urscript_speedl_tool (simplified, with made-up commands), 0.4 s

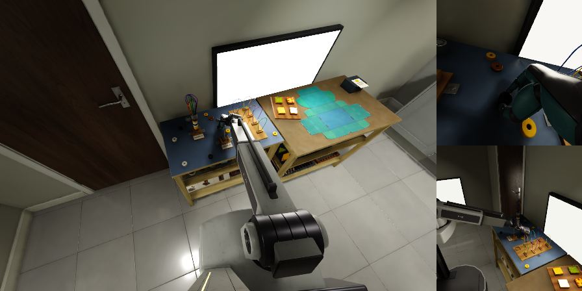R 11 877 734, -34 94 0, 1 1 100, 10, tips 16 25 122, 15 65 122, 6 35 84, -9 31 76, -18 32 68. Base. Camera 892, 0 84 55, 100 0 0

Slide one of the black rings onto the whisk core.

speedl(in_tool([0.007, -0.004, -0.023, 0.00, 0.00, 0.00]), a=5)
rq_move(255)
set_thumb([0.000, 0.000, 0.000])
set_index([0.000, 0.000, 0.000])
set_middle([0.000, -0.004, -0.013])
set_ring([0.002, -0.003, -0.010])
set_little([0.001, -0.003, -0.012])
set_base([0.000, 0.000, 0.000])
